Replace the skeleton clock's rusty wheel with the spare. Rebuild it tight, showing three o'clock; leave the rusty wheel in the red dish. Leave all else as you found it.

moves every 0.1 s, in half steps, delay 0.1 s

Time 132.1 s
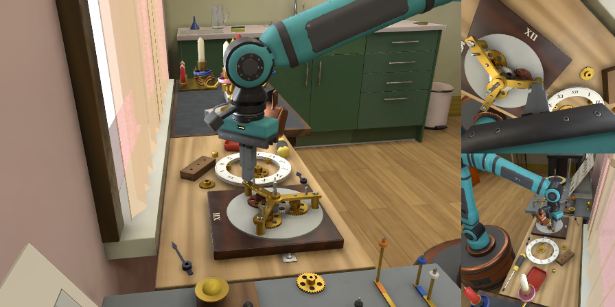C523 R507589423500600500409500540000

R501510502500364500500
R500510500500366500500
R500510500500366502500
R500510500500366502500
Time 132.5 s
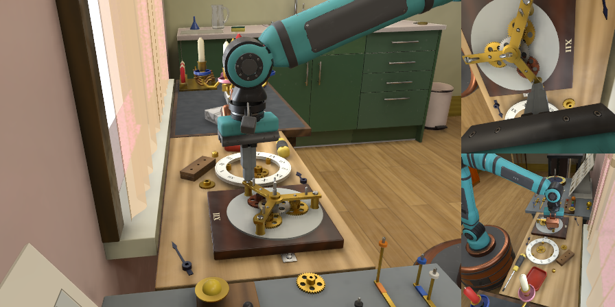C523 R507589424501600500405501470000

R500510500499366502500
R498510499499366502500
R499510499500364503500
R499510498499364503500
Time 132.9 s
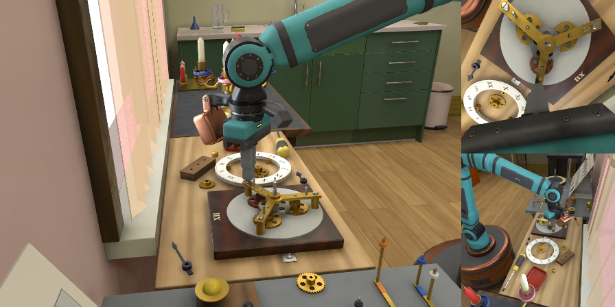C523 R508589424500600500467500406000

R499510498501364502500
R500510498500366500500
R500510498498366500500
R501510498498366499500
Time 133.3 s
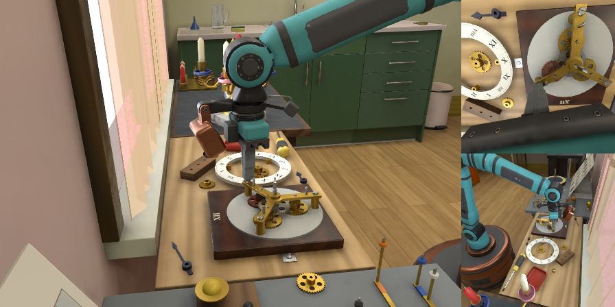C523 R507589424500600501546501411000

R501510498498366499500
R501510498500366500500
R500510497498364501500
R501510497498364501500
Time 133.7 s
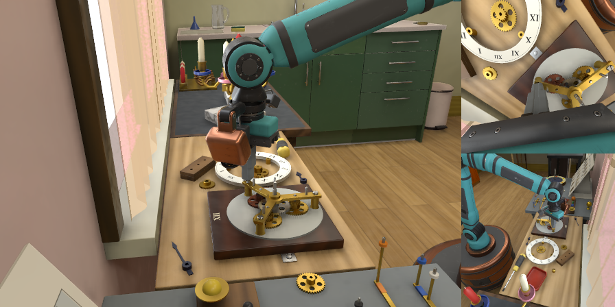C523 R507589424500600501596501474000

R501510498499366498500
R502510498500366498500
R502510498500366498500
R503510499498364499500
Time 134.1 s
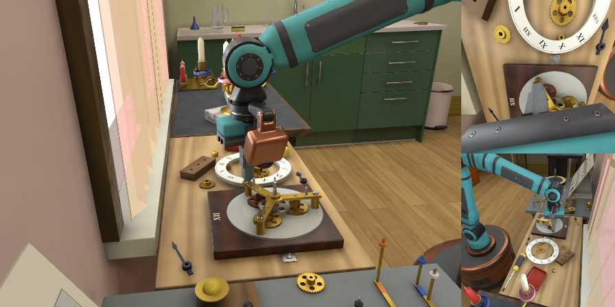C523 R507589424500600500585500553000

R503510499500364500500
R503510500500372500500
R502510499500412500500
R502510499499456498500
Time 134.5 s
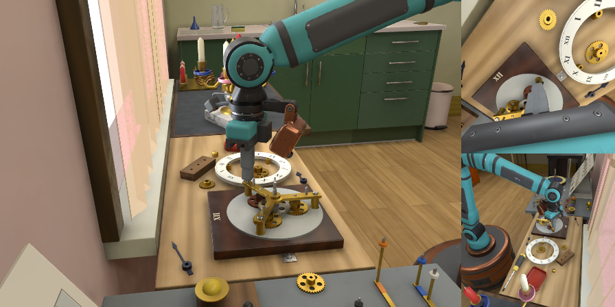C523 R507589424499600500531500595000

hold
R502510500500496500500
hold
hold
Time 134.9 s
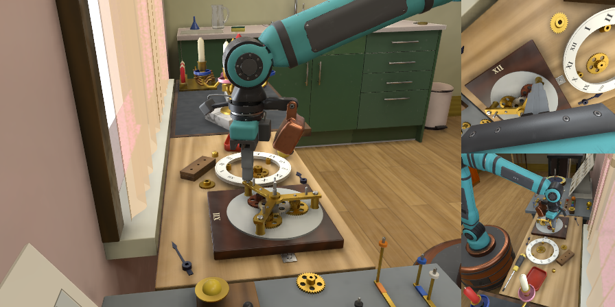C523 R507589423500600500521500598000

R502500500
R502492502500506500500
R502490502500538500500
R504492501500570500500
R504496499500564500500
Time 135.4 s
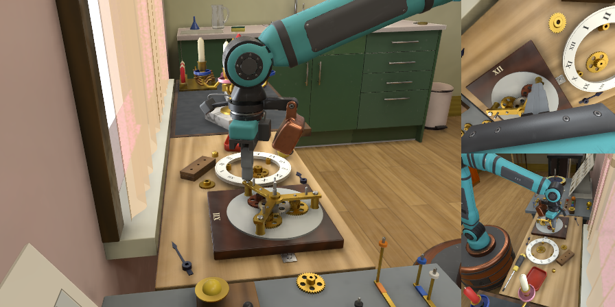C523 R507588424500600500533500594000

hold
hold
R501496502
hold
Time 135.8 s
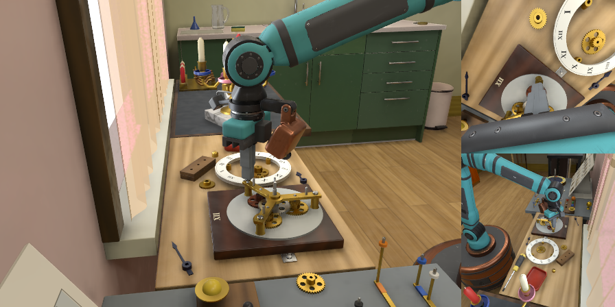C523 R507588423500600500553500585000

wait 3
R504498502
hold
hold
R501496502
hold
hold
R503498501500502500516
